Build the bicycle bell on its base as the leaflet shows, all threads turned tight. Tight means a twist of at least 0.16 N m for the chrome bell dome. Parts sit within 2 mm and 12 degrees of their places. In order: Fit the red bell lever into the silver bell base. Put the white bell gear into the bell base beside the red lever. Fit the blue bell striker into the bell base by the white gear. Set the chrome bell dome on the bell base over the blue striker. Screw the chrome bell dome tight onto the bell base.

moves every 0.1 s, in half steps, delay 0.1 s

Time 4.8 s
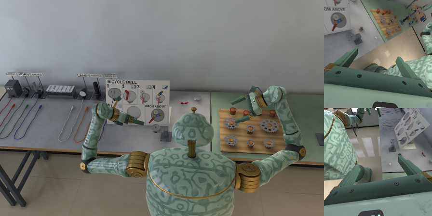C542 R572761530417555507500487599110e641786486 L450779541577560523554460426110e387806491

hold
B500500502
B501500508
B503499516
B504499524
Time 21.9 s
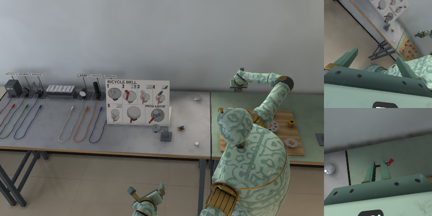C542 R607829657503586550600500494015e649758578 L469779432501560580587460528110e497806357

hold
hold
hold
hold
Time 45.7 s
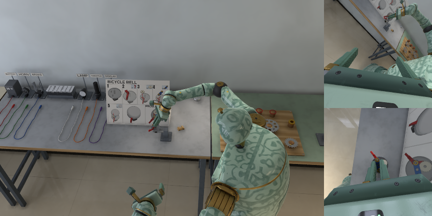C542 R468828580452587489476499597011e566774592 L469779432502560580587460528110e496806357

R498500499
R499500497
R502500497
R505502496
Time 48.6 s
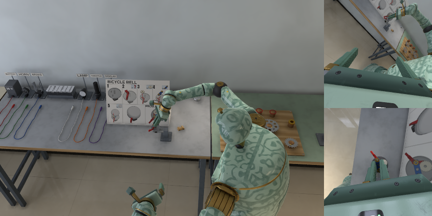C542 R468828580453587488476500597011e566774592 L469779432502560580587460528110e496806357

R501506498
hold
R499508497
R499506497
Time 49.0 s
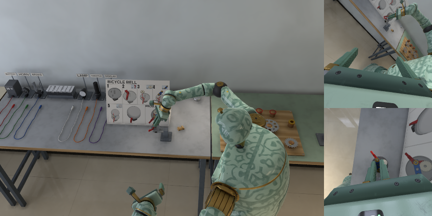C542 R468828580453587489477500597011e566774592 L469779432502560580587460528110e496806357

R498506499
R497506501
R496506502
hold
R498506503
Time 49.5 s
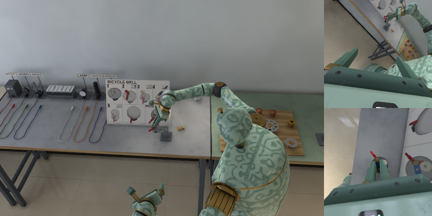C542 R468828580453588488476500597011e565774592 L469779432502560580587460528110e496806357

R501506505
hold
R504506505
R506506506
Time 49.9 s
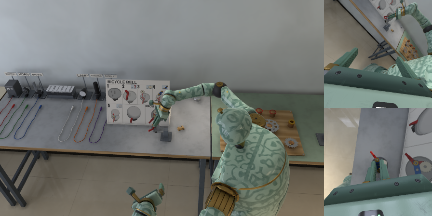C542 R468828581453588488476501597011e566774592 L469779432502560580587460528110e496806357

R507506504
R502502501
R502502501500500500500
R502502501
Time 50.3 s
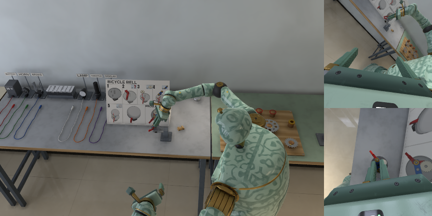C542 R468830581453588488476501597011e566774592 L469779432502560580587460528110e496806357

R502502501
R502504501498500499500
R500506500
R500506500499500502500
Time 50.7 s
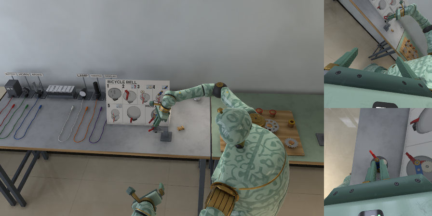C542 R468830581453587487476502597011e566775592 L469779432502560580587460528110e496806357

R502504501499500502500
R502504501
R500506500
R501506498498500499500
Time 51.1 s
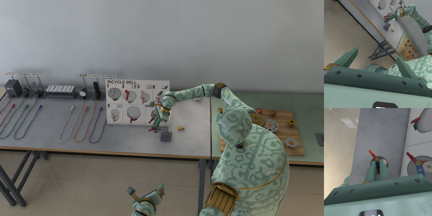C542 R468831581452587486476502597011e566776592 L469779432502560580587460528110e496806357

R501506498
R500504500
R503506499
hold
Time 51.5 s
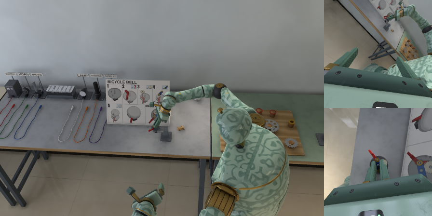C542 R468833581453587486476503597011e566777592 L469779432502560580587460528110e496806357

R501508498498498499500
hold
hold
hold
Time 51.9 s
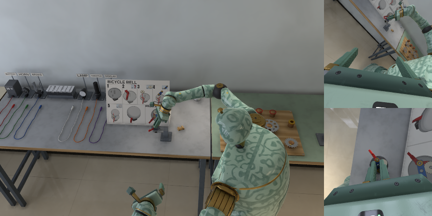C542 R468833581452587485475503597011e566777592 L469779432502560580587460528110e496806357

hold
R501508498498500499500
R500500500500500500500
hold
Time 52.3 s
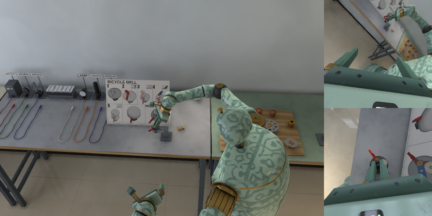C542 R468833581452587485475504597011e566777592 L469779432502560580587460528110e496806357

hold
hold
hold
hold
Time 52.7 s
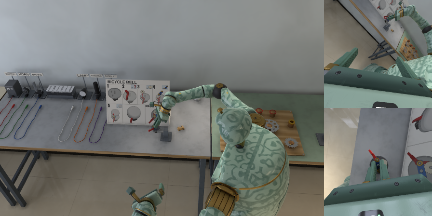C542 R468833581452587485475503597011e566777592 L469779432502560580587460528110e496806357

hold
hold
hold
hold
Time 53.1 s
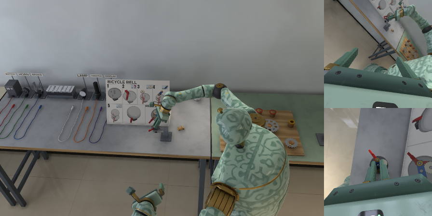C542 R468833581452587485475503597011e566777592 L469779432502560580587460528110e496806357

hold
hold
hold
R500500500504502500500
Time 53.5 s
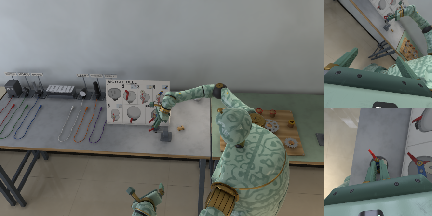C542 R468833581452587485475503597011e566777592 L469779432502560580587460528110e496806357

R500500500508504498511
hold
hold
hold
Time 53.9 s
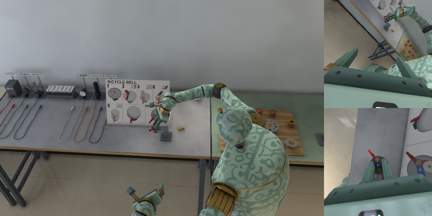C542 R468833581453588489477500597022e566776592 L469779432502560580587460528110e496806357

hold
hold
hold
hold
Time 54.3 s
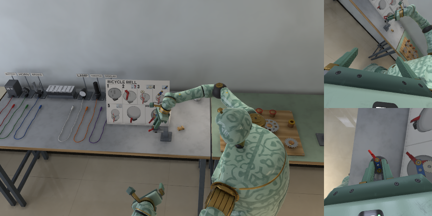C542 R468833581453588489477500597022e566776592 L469779432502560580587460528110e496806357

hold
R500496500
R500494500
R500484500
R503474499
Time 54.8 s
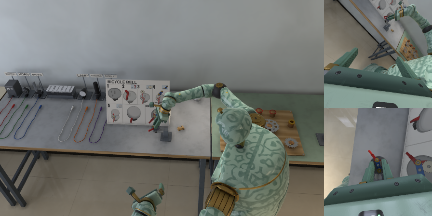C542 R468832581453588489477500597022e566776592 L469779432502560580587460528110e496806357

R512466507501504498500
R525462517501510498500
R551466536502524497500
R576474556503536495540
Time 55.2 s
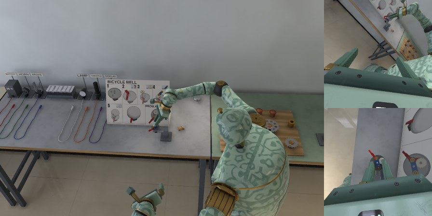C542 R470826582453588490479500598022e568772593 L469779432502560580587460528110e496806357

R589488569505540496540
R591498574505542496540
R590506576503544495533
R589510577504546498500
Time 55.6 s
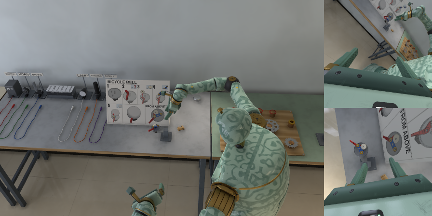C542 R486822595455589505506497600063e585769598 L469779432502559580587460528110e496806357

R586516578503544499500
R584520582503542499500
R581524582503542502500e559508499
R578526583503544502500
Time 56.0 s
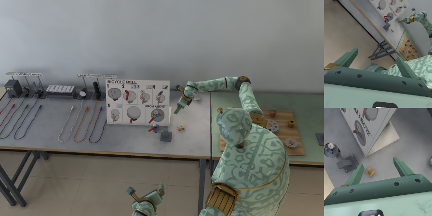C542 R507826614461589523542495591085e601772599 L469779432502559580587460528110e496806357

R576528584502542504500
R575532585502540504500
R572534586502540504500
R569536587501540505500
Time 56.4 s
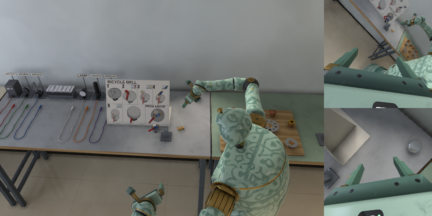C542 R522831630467588534566496575085e612774598 L469779432502560580587460528110e496806357

R565538586501540505500
R561538584502538504500
R550534572502532504500
R537528558502524504500
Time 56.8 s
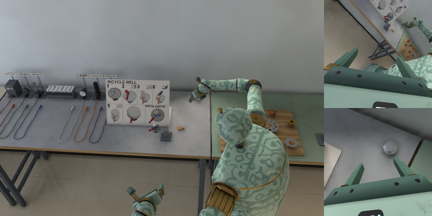C542 R539841652477587544587498549085e615777597 L469779432502560580587460528110e496806357

R524518541501516503500
R515510525501510503500
hold
R502500501
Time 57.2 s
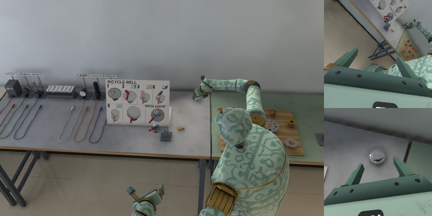C542 R545846662481586548593500536085e614779598 L469779432502560580587460528110e496806357

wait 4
R500500500
hold
R498500499
hold
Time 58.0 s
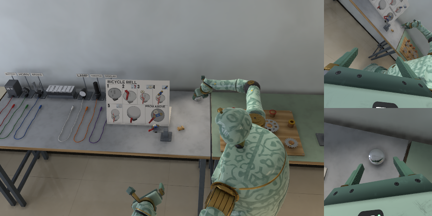C542 R545846662481586548593500536085e614779598 L469779432502560580587460528110e496806357

hold
R498502508e489496503
R492508516e479496504
R485514524
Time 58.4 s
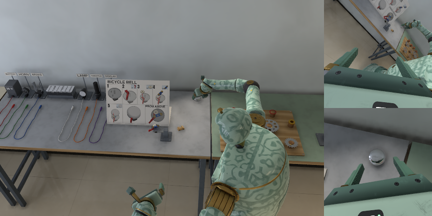C542 R544846663481586548593500536085e613779598 L469779432502560580587460528110e496806357

R485522528
R488524523
R493522515
R496516507
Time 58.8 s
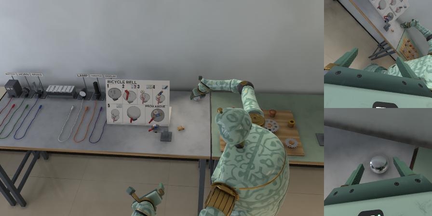C542 R541851669481586548593500536085e605780599 L469779432502560580587460528110e496806357

R498510503
hold
hold
R503498499500500500465
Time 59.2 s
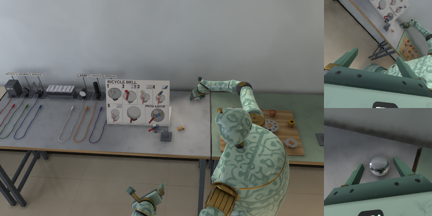C542 R541853669481586548593500536085e603781599 L469779432502560580587460528110e496806357

hold
hold
hold
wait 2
R498486496
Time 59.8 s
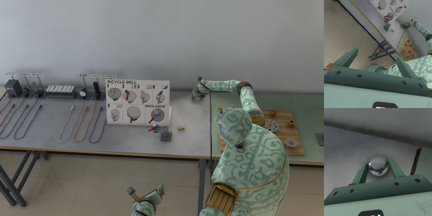C542 R541853669481586548593500536058e603781599 L469779432502560580587460528110e496806357

R493470489500498500500
R480458460499490497500
R464450429498480496500
R452450405498474496500
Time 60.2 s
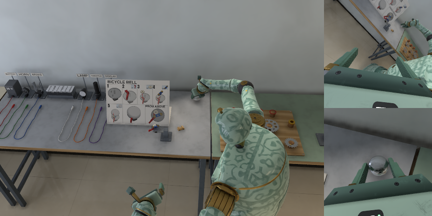C542 R539848665480586547592500539058e606779599 L469779433502560580587460528110e496806357

R445456394498470496500
R440462391498468496500
R439464388497468498500e490482501
R438468387498468499500
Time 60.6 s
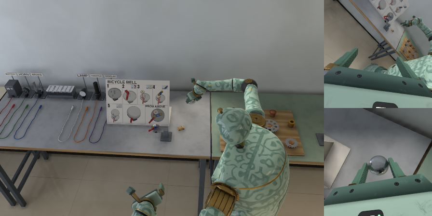C542 R529839646474587542583498555058e609776599 L469779432502560580587460528110e496806357

R436470386498468499500
R435474388498468499500
R432474388499466502500
R432478388499466502500e448486501
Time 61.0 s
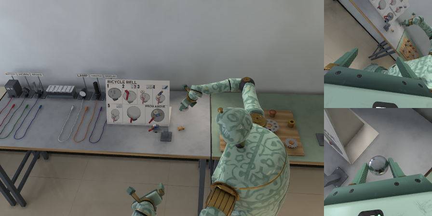C542 R513832619465588533565497576058e604773599 L469779432502560580587460528110e497806357

R431480390499468502500e440478499
R426482391498468503500
R425484396498468503500
R434488408500470504500
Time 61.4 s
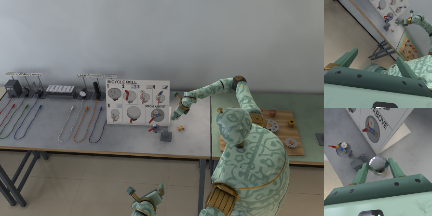C542 R498827595457587524545498589058e591769599 L469779432502560580587460528110e497806357

R444492426499476506500
R460496450498484503500
R476498471499490502500
R488498488499494502500
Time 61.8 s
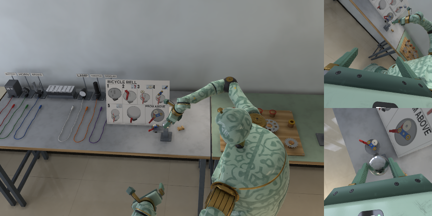C542 R485826578451586515528499596058e579769596 L469779432502560580587460528110e497806357

hold
hold
hold
hold
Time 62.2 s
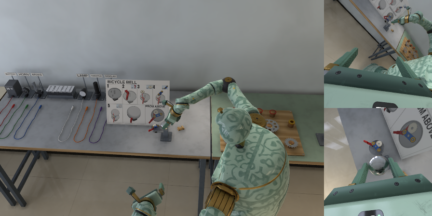C542 R484825577450586513526500597058e578769596 L469779432502560580587460528110e497806357

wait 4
R491502504
R477504507
R459506510
R449508511
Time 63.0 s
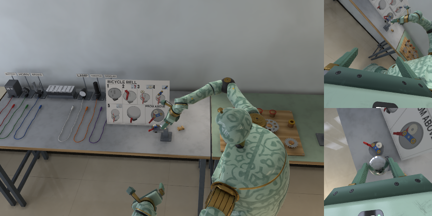C542 R481826578451586513526500597058e576770596 L469779432502560580587460528110e497806357

R451510512
R460512511
R470512507
R481514505
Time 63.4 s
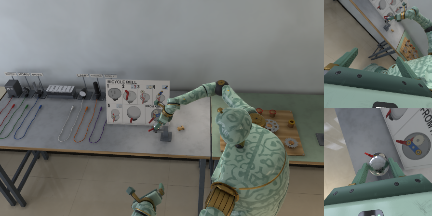C542 R472828580451586513526500597058e567772593 L469779432502560580587460528110e497806357

R491514504
R496508502
R500504500
hold
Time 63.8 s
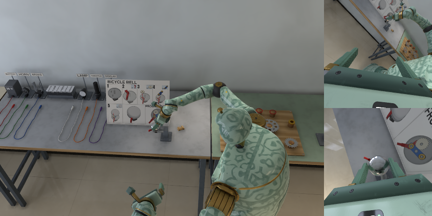C542 R468831582450586513526500597058e565773591 L469779432502560580587460528110e497806357

hold
R501500498500508500500
R501500498500524500500
R501500498499534502500
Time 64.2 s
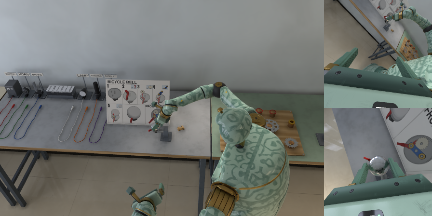C542 R468832582451586515528500596058e564773591 L469779432502560580587460528110e497806357

R500502500499536502500
R500500500498536499500
R498500499498536499500
R497500498499536502500
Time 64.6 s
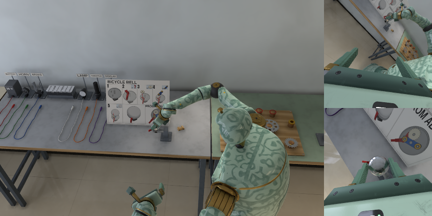C542 R468832582456586527552499585058e560772589 L469779432502560580587460528110e497806357

R499500495499536502500
R500500496499536502500
R503500495499536502500
R502500497497536501500
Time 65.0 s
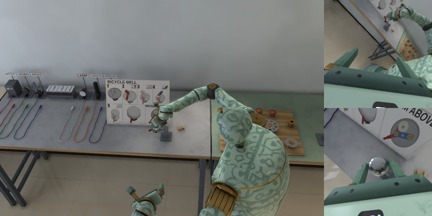C542 R469832583466586539574499567058e554771585 L469779433502560580587460528110e497806357

R502500497497536501500
R500502496497538501500
R500500496497538501500
R500500496499536502500
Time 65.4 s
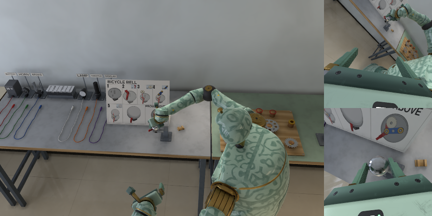C542 R469831583478586547590499544058e548771581 L469779432502560580587460528110e497806357

R500502496499536502500
R500502496497536501500
R500500496497536501500
R501502494499538502500
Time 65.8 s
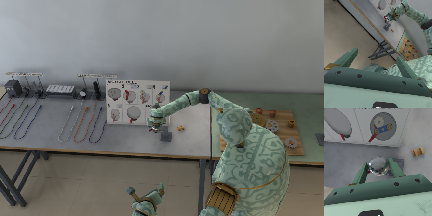C542 R469831583491585551598499517058e542771575 L469779432502560580587460528110e497806357

R501502494499538502500
R501502494499536502500
R501502494497536501500
R501502494497536501500
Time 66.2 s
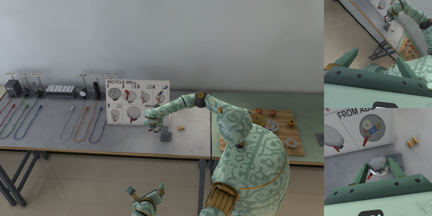C542 R470831583504585552600500492058e536771568 L469779432502560580587460528110e497806357

R501502494499538502500
R501502494499538502500
R501502494499538502500
R501502494499528502500
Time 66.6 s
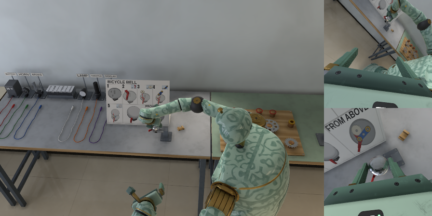C542 R470831583520585548592500462058e531773560 L469779432502560580587460528110e497806357

hold
R501502494499504502500
hold
hold
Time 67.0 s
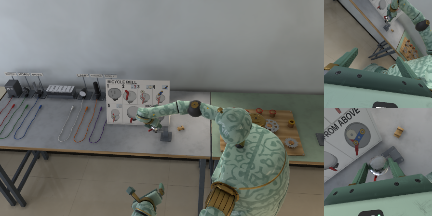C542 R470831583525585545587501450058e528775555 L469779433502560580587460528110e497806357

R501498494498500499500
R501494494
hold
hold
R501498498500500500500
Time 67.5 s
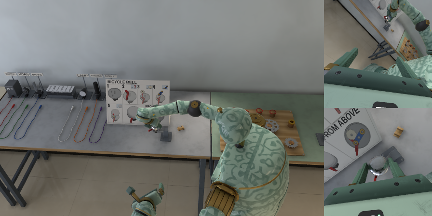C542 R470831583525585545587501450058e528775555 L469779433502560580587460528110e497806357

hold
hold
hold
R500498500
hold
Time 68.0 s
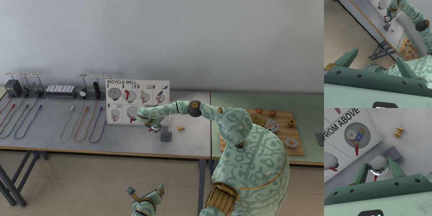C542 R470831583526585546587501450058e528775555 L469779432502560580587460528110e497806357

hold
hold
R500498500500500500510
R500498500500500500508
hold
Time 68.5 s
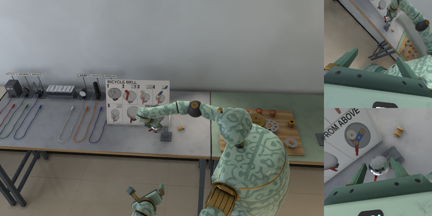C542 R470831583525585546587501450068e528775555 L469779432502560580587460528110e497806357

R500498496487490506500
R496496491468472513500
R497494493457462516500
R499498497455460517500
